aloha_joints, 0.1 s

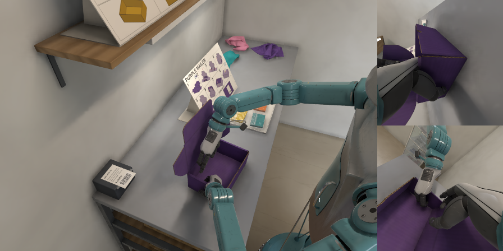R joints 76 11 -73 72 80 -61 -32, 534 48 909, 8 -2 -100, 10 100 -1, 53, tips 15 19 124, 21 103 125, 4 71 125. L joints 48 43 -68 102 45 -34 -40, 520 117 806, 60 4 -80, -6 100 1, 4, tips 12 -35 122, 21 -53 123, 5 -55 123. Torso joints 296. Base. Camera 279 606 1667, 38 -62 -68, -86 -50 -2
[0.842, 0.743, -1.186, 1.780, 0.780, -0.596, -0.705, 0.04, 0.012, -0.035, 0.122, 0.021, -0.053, 0.123, 0.005, -0.055, 0.123, 1.326, 0.194, -1.268, 1.260, 1.402, -1.068, -0.563, 0.55, 0.015, 0.019, 0.124, 0.021, 0.103, 0.125, 0.004, 0.071, 0.125, 0.296, 0.000, 0.000, 0.000]

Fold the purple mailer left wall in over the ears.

[0.839, 0.738, -1.200, 1.745, 0.796, -0.578, -0.726, 0.00, 0.017, -0.052, 0.116, 0.020, -0.044, 0.119, 0.004, -0.049, 0.121, 1.341, 0.090, -1.263, 1.116, 1.425, -1.079, -0.634, 0.51, 0.015, 0.020, 0.124, 0.021, 0.103, 0.125, 0.004, 0.066, 0.125, 0.296, 0.000, 0.000, 0.000]
